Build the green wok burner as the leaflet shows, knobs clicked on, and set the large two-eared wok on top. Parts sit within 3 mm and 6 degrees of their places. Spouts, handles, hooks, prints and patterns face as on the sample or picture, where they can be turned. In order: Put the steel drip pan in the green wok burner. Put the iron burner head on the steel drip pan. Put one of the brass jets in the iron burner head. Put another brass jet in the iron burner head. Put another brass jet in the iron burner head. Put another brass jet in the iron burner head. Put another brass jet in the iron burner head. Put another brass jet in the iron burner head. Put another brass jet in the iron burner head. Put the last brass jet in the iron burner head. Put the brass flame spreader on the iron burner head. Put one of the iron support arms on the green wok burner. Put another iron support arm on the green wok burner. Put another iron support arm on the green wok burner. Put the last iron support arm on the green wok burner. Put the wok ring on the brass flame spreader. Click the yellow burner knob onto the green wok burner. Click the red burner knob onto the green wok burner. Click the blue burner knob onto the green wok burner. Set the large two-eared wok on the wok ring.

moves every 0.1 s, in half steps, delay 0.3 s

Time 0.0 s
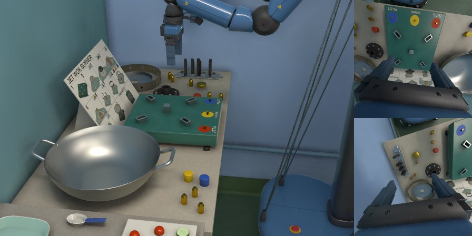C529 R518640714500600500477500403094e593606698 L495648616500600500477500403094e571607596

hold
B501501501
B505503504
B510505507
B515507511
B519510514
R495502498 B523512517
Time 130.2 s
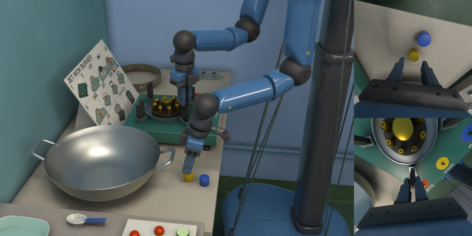C529 R504683595500600500581500559015e564632647 L505707531476597504484500401045e590637562

R500508500
R500510500
R500510500
R500510500
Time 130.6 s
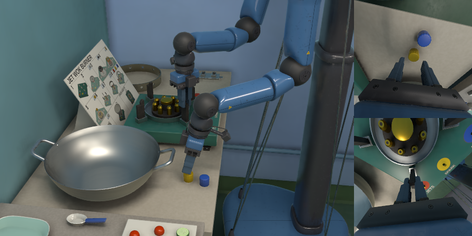C529 R504685596500600499581500559015e565632648 L505707531476597504484500401045e590637562

R502508499
R502508499
R500508500
hold
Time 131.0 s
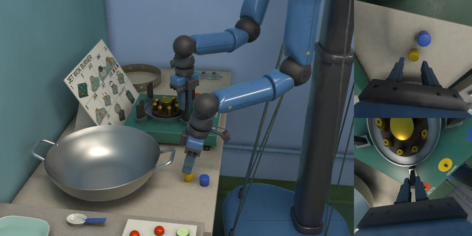C529 R504687595500600500581500559015e565632648 L505707531476597504484500401045e590637562

hold
R501500502500502500510
R501500502500502500508
R500500500500500500500
hold
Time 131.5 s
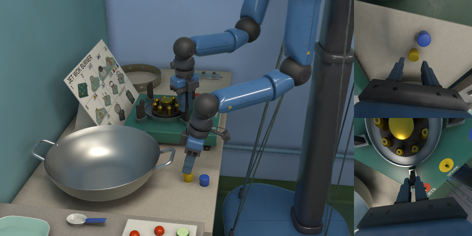C529 R504689595500600500581500559015e565632648 L505707531476597504484500401045e590637562

hold
R500488500
R501470502
R500452509500502500500
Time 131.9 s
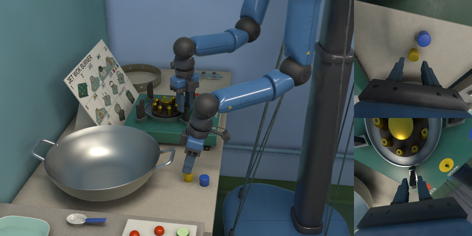C529 R504689595500600499581500558025e565632648 L505707531476597504484500401045e590637562

R495440522500504500497
R489462550500510500500
R482498580500516500500
R479518597500520500500
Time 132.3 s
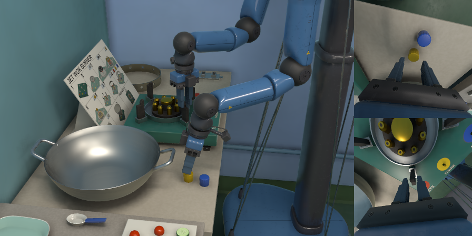C529 R504683596500600499582501558023e565632648 L505707531476597504484500401045e590637562

R478522600500520500500
R477522598502520499500
R478522596502520499500
R478522596503520501500
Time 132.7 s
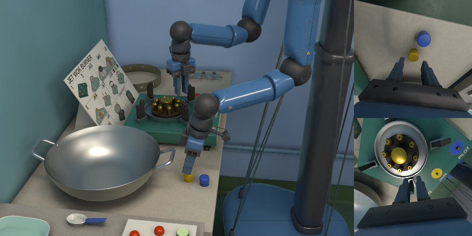C529 R500680612500600499587501548020e567634655 L505707531476597504484500401045e590637562

R479522597501520502500
R479522597500520500500
R477522598502520499500
R477522598503518501500
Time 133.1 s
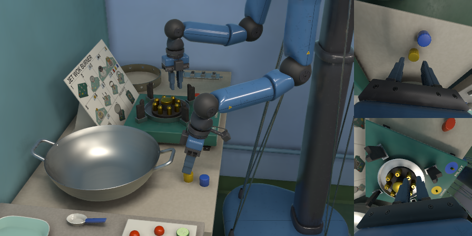C529 R495684634500600499594500534020e570635661 L505707531476597504484500401045e590637562

R478520596501518502500
R478520596500520500500
R476522597502520499500
R476522597503520501500
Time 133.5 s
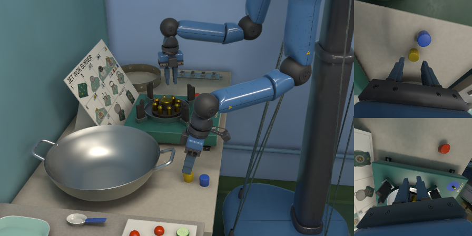C529 R490690656500600499598500520020e570635666 L505707531476597504484500401045e590637562

R477520598503520501500
R479520597502520499500
R478520596500520500500
R478520596501520502500
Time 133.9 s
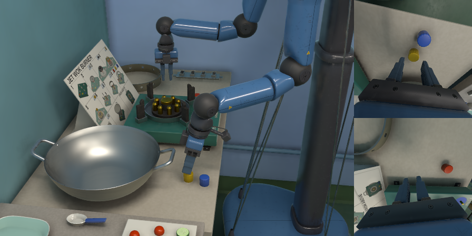C529 R485695677500600499600500504020e565634670 L505707531476597504484500401045e591637562

R476520597503520501500
R478520591502518499500
R480518586500516500500
R486522558501512502500
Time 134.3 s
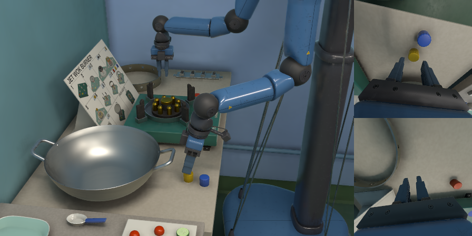C529 R480700699500600499599500489020e557631678 L505707531476597504484500401045e590637562

R494524528
R500518509
hold
hold
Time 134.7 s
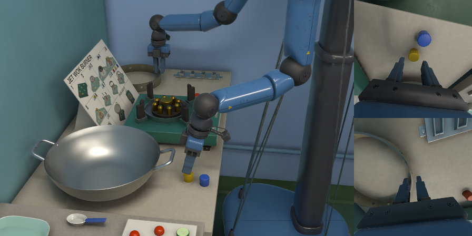C529 R476705718500600499597500476020e546625687 L505707531476597504484500401045e590637562

R499498498500502500500
hold
R500500500500500500500
hold
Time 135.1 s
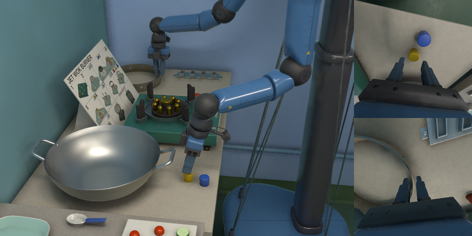C529 R476707718500600500597500476020e546625687 L505707531476597504484500401045e590637562

R500510500
R500522500
R500532500
R500538500
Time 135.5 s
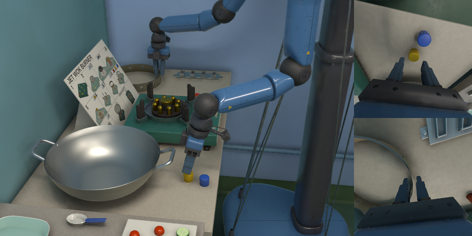C529 R476707718500600500597500476020e546625687 L505707531476597504484500401045e590637562

R500536500
R500530500
R500516500
hold
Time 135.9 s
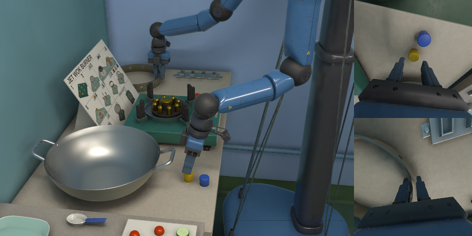C529 R476714718500600500597500476020e543622689 L505707531476597504484500401045e590637562

hold
R500498500500500500480
hold
hold
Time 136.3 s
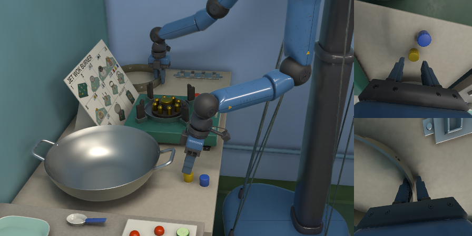C529 R476718718500600500597500476020e540620690 L505707531476597504484500401045e590637562

R500500500
hold
hold
hold
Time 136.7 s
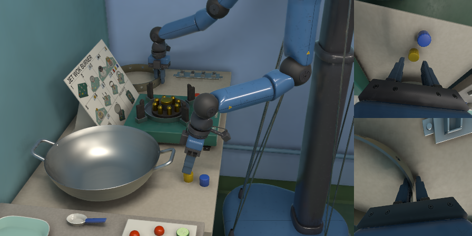C529 R476718718500600500597500476011e540620690 L505707531476597504484500401045e590637562

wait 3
R500494500
R500480500
R500456500
R498428501
R497406499
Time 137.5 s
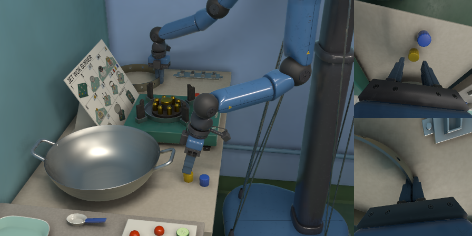C529 R476718718500600500597500475007e540621690 L505707531476597504484500401045e590637562

R501386497
R512384492502498508500
R520390486502494508500
R536406478502492508500
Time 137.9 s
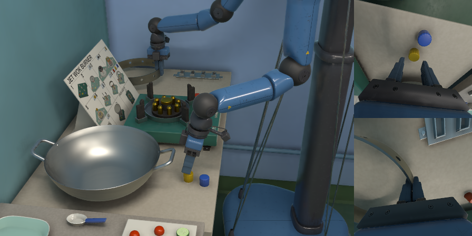C529 R477705718503600499597497476008e546624687 L505707531477597504484500401045e590637562

R555426466502492508500
R568448453501490506500
R572466438501484506500
R565478423502482508500
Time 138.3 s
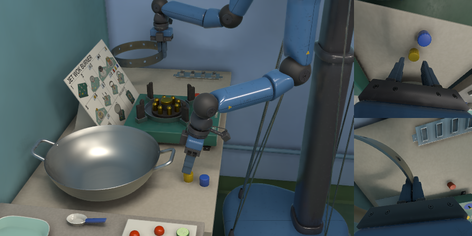C529 R482682715502600499598498480008e554630683 L505707531476597504484500401045e590637562

R552484412502482508500
R540484404500484509500
R530482403500482509500
R525482401498482510500
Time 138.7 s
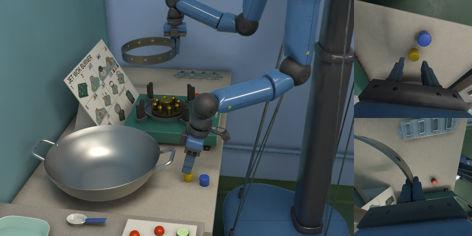C529 R498675702501600500600499490008e570635675 L505707531476597504484500401045e590637562

R521482398498482510500
R520482396498482510500
R517482395498482510500
R516482396496484511500
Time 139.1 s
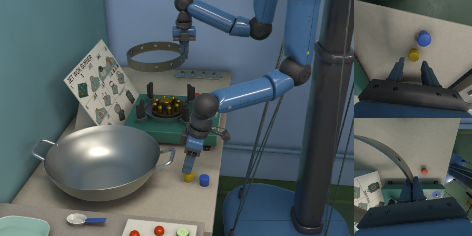C529 R506673680500600500600500504008e582637669 L505707531476597504484500401045e590637562

R515482395496484511500
R515482395495482509500
R514484397495482509500
R511496405496484511500
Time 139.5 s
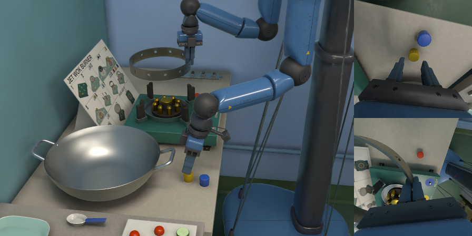C529 R510670658498600501599502517008e586637668 L505707531476597504484500401045e590637562

R510520426495488509500
R506536450495492507500
R501536475495496509500
R498526492
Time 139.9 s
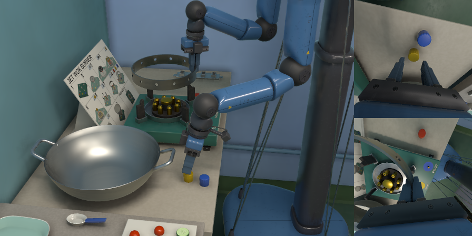C529 R514669636497600500595503530008e585637667 L505707531476597504484500401045e590637562

R499510498
hold
hold
R496492497495500509500
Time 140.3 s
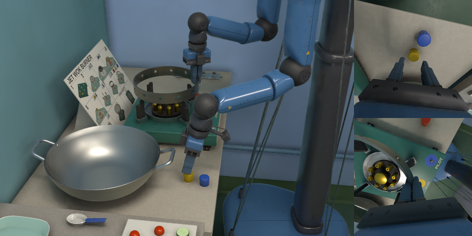C529 R515679629497600499594504534008e586637667 L505707531476597504484500401045e590637562

R497494499496500511500
R500494500496500511500
hold
R499494498497500508500
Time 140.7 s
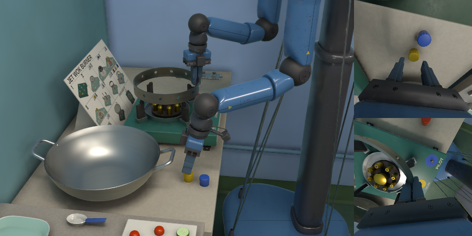C529 R515679629496600498594505533008e586637667 L505707531476597504484500401045e590637562

hold
R497494499497500508500
hold
R500494500
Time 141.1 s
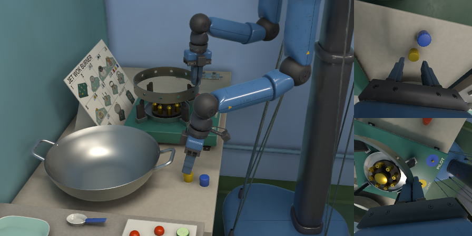C529 R515679629494600498594507533008e587637668 L505707531476597504484500401045e590637562

R500494500498502505500
R500496500499502503500
hold
R499500498497500504500
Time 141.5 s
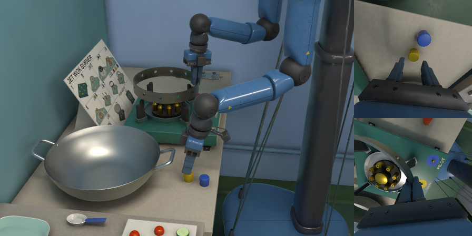C529 R515679629494600498594507533008e588637668 L505707531476597504484500401045e590637562

R499506498
R500512500
R500514500
R500514500
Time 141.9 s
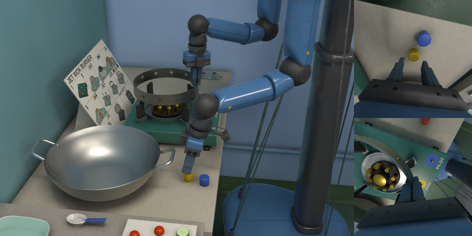C529 R515680629497600498595503532008e586637667 L505707531476597504484500401045e590637562

R499512498
R499508498
R497500499500500504500
R500498500498500501500
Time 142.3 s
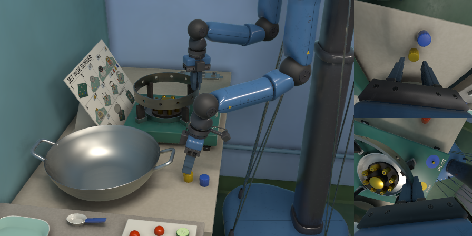C529 R515685629497600498595503532008e587637667 L505707531476597504484500401045e590637562

R500498500499500503500
hold
hold
R500494500497500508500
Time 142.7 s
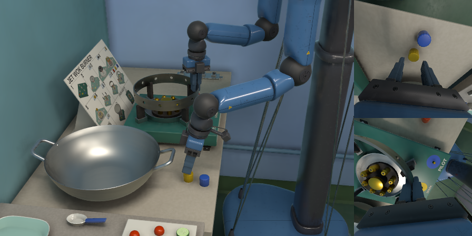C529 R515685629497600499595503532008e586637667 L505707531476597504484500401045e590637562

hold
hold
hold
R499500498500500500510 L502508499
L502518499
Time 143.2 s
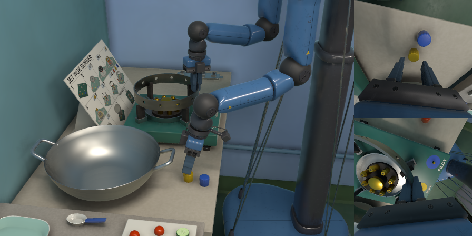C529 R515685629497600499595503532008e587637667 L505707531476597504484500401045e590637562

L502528499
R500500500499500503500 L500532500
L500528500
L500522500
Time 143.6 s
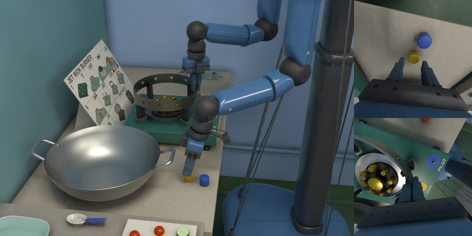C529 R515685629498600499595502532007e586637667 L505710531476597504484500401045e590637562

hold
L503502501
hold
L500500500500500500460
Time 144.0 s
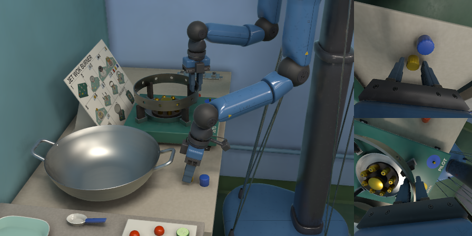C529 R515685629497600499595503532018e586637667 L505716531476597504484500401045e589637561

L500500500500500500460
L500500500500500500460
hold
L500498500500500500469
hold
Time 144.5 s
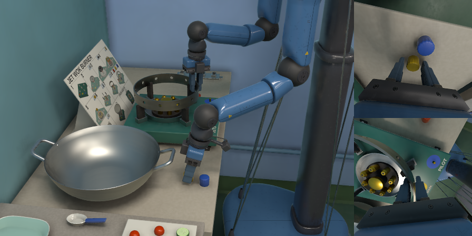C529 R515685629497600499595503532018e586637667 L505716531476597504484500401044e589637561

hold
hold
R500490500501500497527 L500492500
R500476500 L501478502
R500454509 L504462516
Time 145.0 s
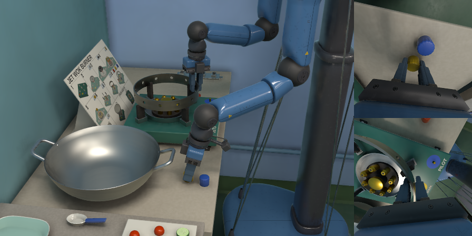C529 R515685629497600499595503532018e586637667 L505716531476597504484500401030e589637561

R503432525 L510448538
R505438551 L516444559
R508470583501498502500 L521448579
R510502602500496500500 L522456590
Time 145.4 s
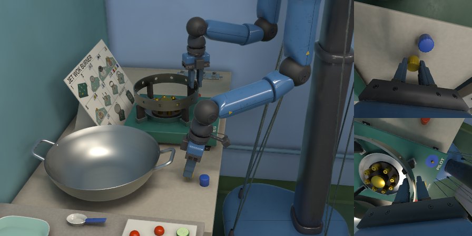C529 R515680630498600499595502532029e585637667 L505711532476597504484500401030e591637562

R509522605501496497500 L523464591
R507538595503498496500 L524470593
R507550581 L523476596
R506558566504498498500 L523482596
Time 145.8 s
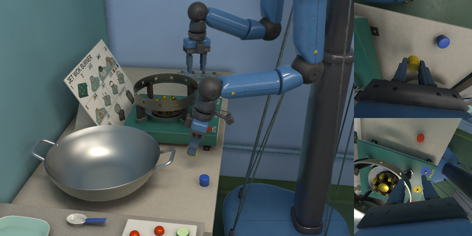C529 R516672646498600498594503534045e590637669 L509699549476597504484500401030e601636563

R504564554 L524488598
R504568540 L525490599
R503568530 L525494599
R501566520 L523496600
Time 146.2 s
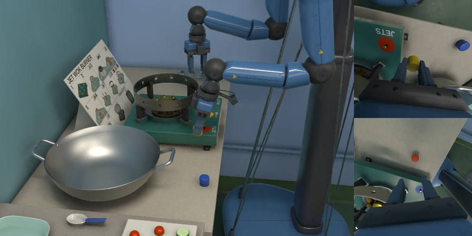C529 R518682665500600499594500535045e596637669 L515694570476597503484500401030e608635558

R500562513 L523500600
R499554507 L523502596
R499544503 L522502590
R501528502 L516506573
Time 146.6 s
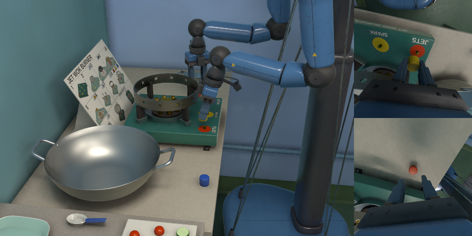C529 R518698672500600500593500536045e598637668 L520692591476597503484500401030e604635551

L508518543
R500502500 L504520518
hold
hold
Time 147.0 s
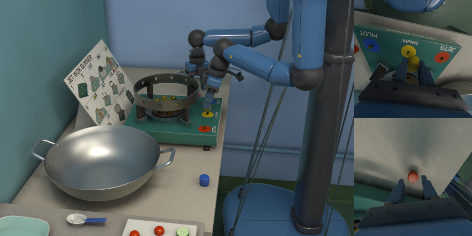C529 R518708673500600500593500536045e597637668 L525693610476597504484500401030e596637552

hold
hold
L499502503
L501504502
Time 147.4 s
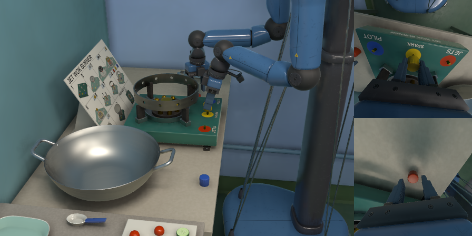C529 R518708673500600500593500536045e597637668 L525695613476597504484500401030e595637553

L501506502
L500510500
L500510500
L502510499
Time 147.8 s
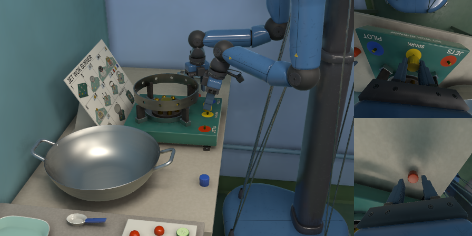C529 R518708673500600500593500535045e597637668 L525696613476597504484500401030e594637553

L500510500
L500512500
L500510500
L500510500
